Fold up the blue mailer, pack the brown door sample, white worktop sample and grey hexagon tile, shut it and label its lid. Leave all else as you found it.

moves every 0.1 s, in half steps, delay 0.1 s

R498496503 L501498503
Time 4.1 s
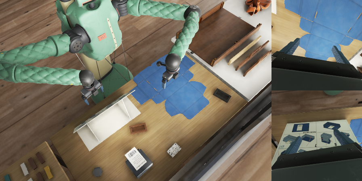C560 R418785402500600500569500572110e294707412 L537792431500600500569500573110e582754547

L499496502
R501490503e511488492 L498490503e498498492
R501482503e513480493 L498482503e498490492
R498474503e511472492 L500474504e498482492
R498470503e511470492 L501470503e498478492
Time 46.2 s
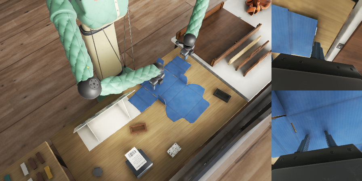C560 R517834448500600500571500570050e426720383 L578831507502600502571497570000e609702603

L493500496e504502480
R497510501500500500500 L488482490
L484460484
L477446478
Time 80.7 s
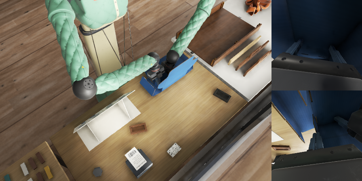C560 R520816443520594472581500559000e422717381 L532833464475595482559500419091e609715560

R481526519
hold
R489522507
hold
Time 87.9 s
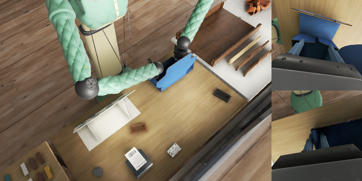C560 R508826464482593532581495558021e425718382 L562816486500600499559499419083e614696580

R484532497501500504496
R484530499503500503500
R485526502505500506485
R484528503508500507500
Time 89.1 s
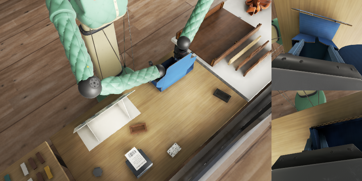C560 R506832463477592532580500559018e427721384 L562816486501600500559499419083e614696580

hold
hold
hold
hold
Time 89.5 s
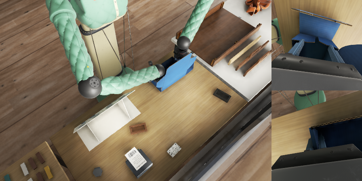C560 R507832463478593531581499559011e427721384 L562816486501600500559499419083e614696580

hold
R486512506508500509500
R489498503503500505500e502500501
R489496503503502503500
R490498505505502504503 L497516503502500501505
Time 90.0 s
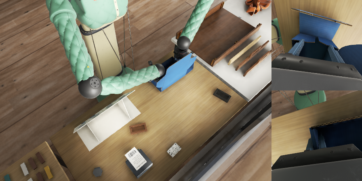C560 R507831462478593529580500560011e427720384 L562816486500600500559499419083e614696580

hold
R491502503
hold
R493506502
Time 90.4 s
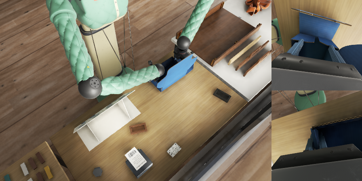C560 R506831463478593530581500559014e427720384 L562816486501600499559499419087e614696580

R492512504507500504500
R491522508510500507486
R489528507512500508500
R489530507512500510500
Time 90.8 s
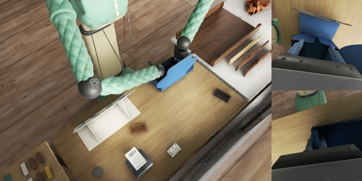C560 R506831463477592532581500559012e426721384 L562816486501600500559499419087e614696580

R486532506
R486534506513498510500
hold
R486534506513498510510
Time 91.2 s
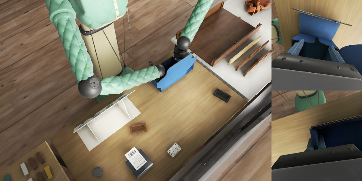C560 R506831463477592533581500559009e427721384 L562816486501600500559499419086e614696579

hold
hold
R486532506513500512492
hold
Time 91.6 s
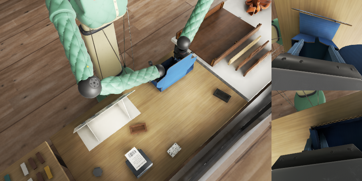C560 R506832463478592532581499559019e427721384 L562816486501600500559499419086e614696580

hold
hold
hold
hold
R486518506512498510489 L495498503
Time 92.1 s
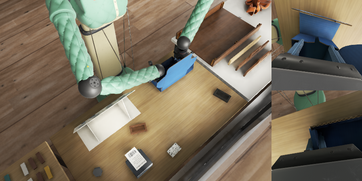C560 R507832463478593531581499559011e427721384 L562816486501600500559499419086e614696580

R487508502508498507500 L493480502501498503500
R488506505508500507500 L494470505500486506500
L493466510501472511500
L491470516501466511500
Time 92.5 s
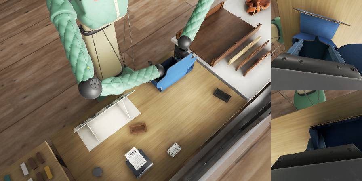C560 R506832463479593530581500559009e426721384 L562813486497600500564502424088e614695584

L493474515503464511500
L496476513503464511500e500488521
L496476511502464513503
L496478511502466513500
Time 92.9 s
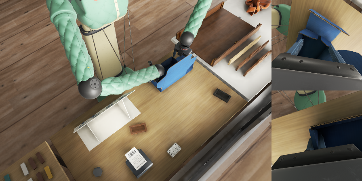C560 R506832463478593530581500559009e426720384 L562808489490599500580508440088e614693589

L498482512502466513500
L498482512501466511500
L500484515501466511500
L500486515502466513500
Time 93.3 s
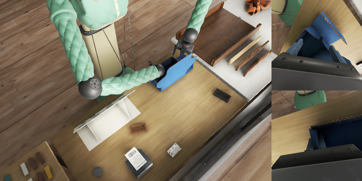C560 R506832463478593530581500559009e426720384 L562804491481598498591517463091e613691596

L502486515502464513500
L500488513503464511500
L502492515503466511504
L502492515500466513500
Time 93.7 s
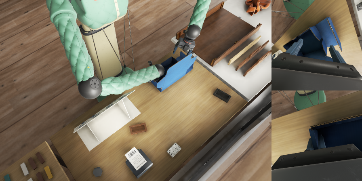C560 R506832463478593530581500559009e426720384 L562801494473596493596526488091e611690604

R490506505508500507500 L503492516500466513505
L503492518502464513500e494490527
L503494516503466511500
L503494516503466511500
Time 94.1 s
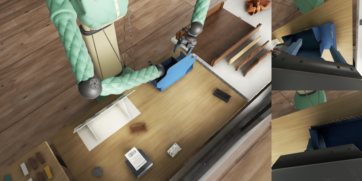C560 R506832463478593530581500559009e426720384 L563800497467593487593535512096e609688612

L503496516502466513504
L505498518500464515500
L507502519500466515504
L507512523499468516500
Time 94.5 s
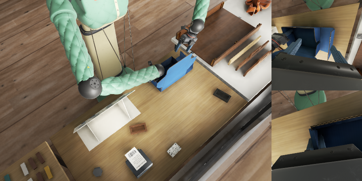C560 R506832463478593530581500559009e426720384 L565799501462590479583543536100e607686620

L509528526496472520506
L510556528489482522500
L505580523485494522500
L488592505486500519500
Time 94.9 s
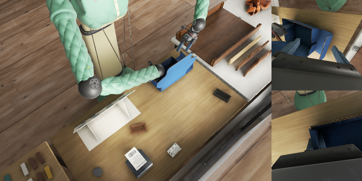C560 R506832463478593530580500559009e426720384 L567806506455583468568555549110e604686626

L471586487490500513500e516556436
L473554485e513536452
L490516493
R492506506
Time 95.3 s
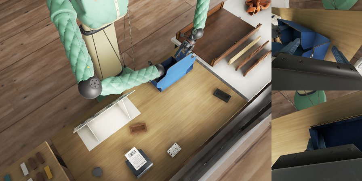C560 R506832463478593530581500559009e426720384 L564823505447575462561566544110e606695617

L497496503500500500500
hold
hold
L485500493500498500500
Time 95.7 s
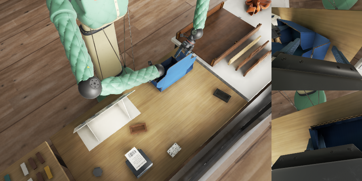C560 R506832463478593530581500559009e426720384 L564823505447575461561566544110e606695617

L474502488
L473500487
L478496489
L484484491501500498500
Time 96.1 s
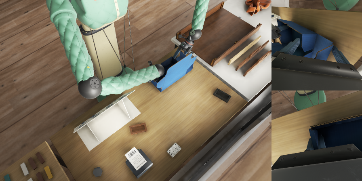C560 R506832463478593530581500559009e426720384 L560824503447575461561566545110e607696616

L484472491501498496500
L477460487
L469458480
L462460474
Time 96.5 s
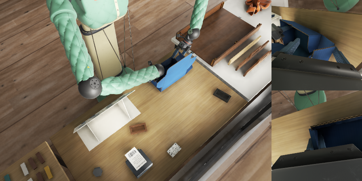C560 R506832463478593530581500559009e426720384 L558819501449577461562564546110e607694616

L460466473
L460472473
L462478475
L467484479e508506467
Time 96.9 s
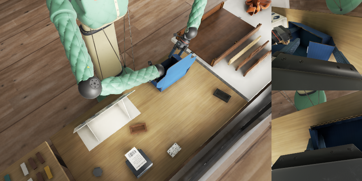C560 R506832463478593530580500559009e426720384 L550812496449577461562564546110e608694613

L474490483499500502494
L484496491
L496502501500502500474
L506508506504502501500
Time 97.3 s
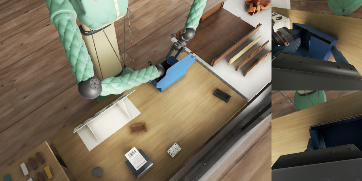C560 R506832463478593530580500559009e426720384 L546811492449577461561564546104e609694609

L506512506508504502470
L508520507516504497500
L503522503523506493488
L501524503531508489500
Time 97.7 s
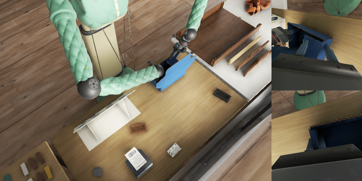C560 R506832462479593531581499559009e425721383 L549814495449580469563559549057e609694608

L496524499534508485493
L496524499533506483500
L496528499533506483492e513512412
L497530501533508483500e510514407
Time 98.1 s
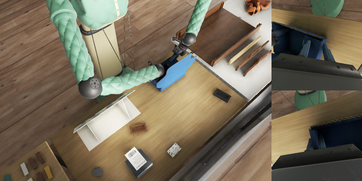C560 R506832462478593529581500559009e426720384 L550818495458590491571539558042e612695595

L497530501533508483492e507516404
L498532506533508483500
L496534505532508485491
L500532506526506489500
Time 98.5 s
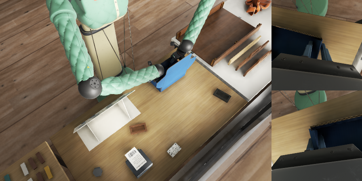C560 R506832462478593529581501559009e426720384 L551824496471594516578514561028e614697577

L500532506519504493493
L501532509511502497500
L501532511504500501494
L500530513503500503500
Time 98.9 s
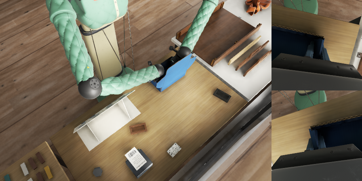C560 R506832462478593530581500559009e426720384 L552829497477592532580499559017e613701566

L496532513506500506492
R494506506 L494528513508500507492
L492532512510498507494
L490534512510496507494
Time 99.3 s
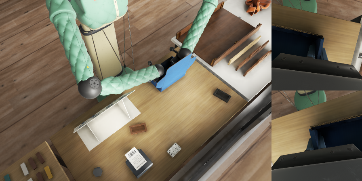C560 R506832462478593530581500559009e426720384 L553831497477592533581500559011e613701565

hold
L488534511
hold
L488532511510498509510
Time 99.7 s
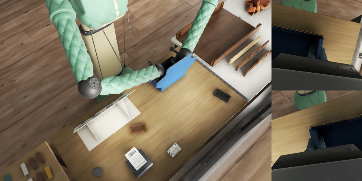C560 R506832462478593530581500559009e426721384 L553831497477592533581499559009e613702565

Le494520473
hold
hold
L490524513514500509492
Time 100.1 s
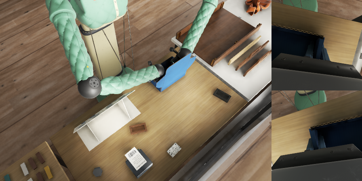C560 R506832462478593530581500559009e426721384 L553832497477592531580501560019e613701565

hold
hold
hold
R492500506505500504515 L492508512511502505511
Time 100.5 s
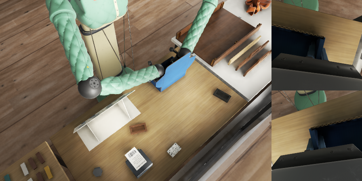C560 R506832462478593530581500559009e426721384 L553832497477593530580501560013e613701565

R490488505502498501519 L493488510502502501516
R492454504494498494500e502466488 L494454506494502494500
R495418503483500486500e507434479 L495418503485500487500
R497398501474500482500 L496396501478500483500
